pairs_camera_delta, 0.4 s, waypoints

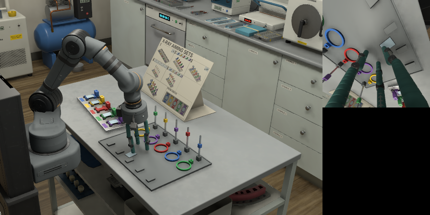R -89 156 1679, 8 84 54, -73 42 -54, 51. Base. Camera 951, 2 -88 -47

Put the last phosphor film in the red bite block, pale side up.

position x=-13 y=-6 z=-14 rotation rx=-1.8 ry=-1.0 rz=+1.8 | base forward=+0 left=+0 turn_left=+0.0
